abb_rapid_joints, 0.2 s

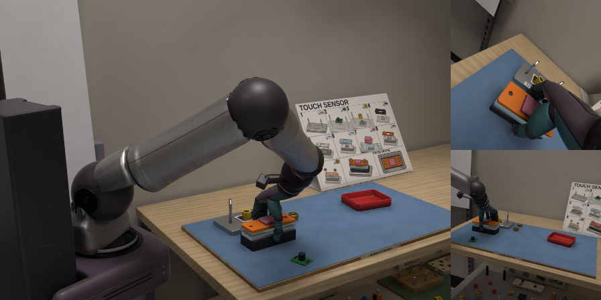R joints 69 60 63 101 -19 48 -83, 480 -78 40, 0 0 -100, 26 97 0, 58, tips 19 10 125, 22 84 127, 3 83 128, -12 95 122, -27 93 108. Torso joints 688. Base. Camera -470 -787 571, 72 64 -26, 66 -75 -1
MoveAbsJ [68.5,60.2,62.8,100.8,-18.8,47.9,-83.3], vmax, fine, tool0;
g_MoveTo 58.1;
Set_thumb [19.2,10.4,125.4];
Set_index [22.0,83.9,126.5];
Set_middle [3.2,83.2,127.7];
Set_ring [-12.3,95.3,121.6];
Set_little [-27.4,93.0,107.7];
Set_torso [688.1];
Set_base [0.0,0.0,0.0];

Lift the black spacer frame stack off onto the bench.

MoveAbsJ [69.6,58.7,64.9,100.6,-18.3,49.9,-82.2], vmax, fine, tool0;
g_MoveTo 79.2;
Set_thumb [16.7,-0.1,124.4];
Set_index [21.5,93.5,125.5];
Set_middle [3.7,95.3,125.7];
Set_ring [-12.2,101.1,121.6];
Set_little [-27.4,97.9,105.5];
Set_torso [686.7];
